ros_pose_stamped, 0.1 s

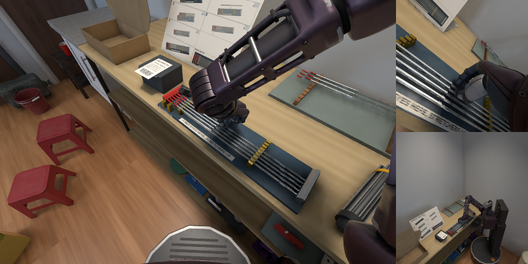R 436 -69 791, 2 0 -100, 72 -70 1, 11, tips 13 28 103, 20 51 106, 6 51 105, -8 35 53, -18 33 48. Base. Head 2 52. Camera 126 1 1146, 62 2 -79, 4 -100 0
pose: {position: {x: 0.4363, y: -0.0694, z: 0.7912}, orientation: {x: 0.921, y: 0.389, z: 0.007, w: 0.005}}
gripper: {position: 0.0106}
thumb: {thumb_x: 0.0130, thumb_y: 0.0277, thumb_z: 0.1031}
index: {index_x: 0.0203, index_y: 0.0508, index_z: 0.1056}
middle: {middle_x: 0.0057, middle_y: 0.0511, middle_z: 0.1052}
ring: {ring_x: -0.0084, ring_y: 0.0346, ring_z: 0.0526}
little: {little_x: -0.0184, little_y: 0.0329, little_z: 0.0478}
base: {forward: 0.0000, left: 0.0000, turn_left: 0.000}
head: {pan: 0.035, tilt: 0.907}

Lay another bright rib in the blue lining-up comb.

pose: {position: {x: 0.4368, y: -0.0692, z: 0.7969}, orientation: {x: 0.921, y: 0.389, z: 0.007, w: 0.005}}
gripper: {position: 0.0164}
thumb: {thumb_x: 0.0120, thumb_y: 0.0224, thumb_z: 0.1051}
index: {index_x: 0.0204, index_y: 0.0505, index_z: 0.1048}
middle: {middle_x: 0.0057, middle_y: 0.0510, middle_z: 0.1044}
ring: {ring_x: -0.0084, ring_y: 0.0347, ring_z: 0.0525}
little: {little_x: -0.0181, little_y: 0.0329, little_z: 0.0477}
base: {forward: 0.0001, left: 0.0002, turn_left: 0.000}
